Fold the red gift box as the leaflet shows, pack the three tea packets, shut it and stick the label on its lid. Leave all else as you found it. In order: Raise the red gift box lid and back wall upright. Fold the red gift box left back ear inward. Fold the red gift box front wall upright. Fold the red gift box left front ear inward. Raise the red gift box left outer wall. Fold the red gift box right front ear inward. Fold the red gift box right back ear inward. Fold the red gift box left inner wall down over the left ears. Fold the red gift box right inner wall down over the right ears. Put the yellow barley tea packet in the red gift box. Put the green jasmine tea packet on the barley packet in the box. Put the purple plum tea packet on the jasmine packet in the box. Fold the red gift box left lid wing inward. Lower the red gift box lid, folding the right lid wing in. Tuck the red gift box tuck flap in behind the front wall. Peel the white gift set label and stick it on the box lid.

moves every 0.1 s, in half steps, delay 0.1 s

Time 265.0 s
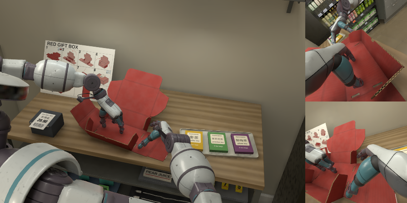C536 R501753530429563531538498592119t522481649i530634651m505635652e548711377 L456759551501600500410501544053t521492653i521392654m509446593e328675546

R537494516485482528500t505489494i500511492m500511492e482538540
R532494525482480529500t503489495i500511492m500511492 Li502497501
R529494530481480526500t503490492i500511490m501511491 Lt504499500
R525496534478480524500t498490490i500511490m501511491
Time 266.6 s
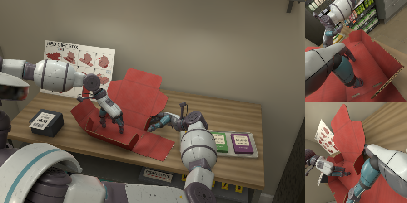C536 R499747543404527490502541591119t521455630i530659631m506660631e539721411 L456759551502600500410501544053t521492653i521392655m509446593e328676546

R476520464527514497500
R471524457532516495500 Lt503501500
R474522465532516495500
R473526474532516495500
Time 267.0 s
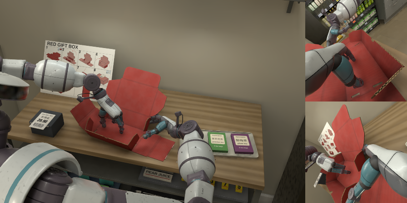C536 R495750537405530502510525596119t521455630i530660630m506660631e539726397 L456759551502600500410501544053t521492653i521392655m509446593e328676546

R475528479532518495500
R475528484531520494500 Li501495500
R475526488526522494500e478534444
R473522499518528496500
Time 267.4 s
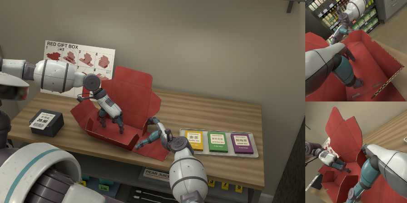C536 R490753533408533519522504598119t521455630i530660630m506660631e535735382 L456759551502600500410502544053t521492653i521392655m509446593e328676546

R474516506511532497500
R480512507505524498500
R490508506503512499500m500498502
R492506510501506503500m500495506
